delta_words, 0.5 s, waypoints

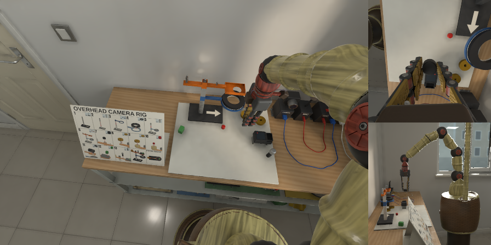R 273 661 415, 1 100 0, -3 0 100, 30. Camera 1730, 0 86 51, 100 0 0

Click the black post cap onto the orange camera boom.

R left 121 up 81 away 127 cw 5 tipleft 1 close 11
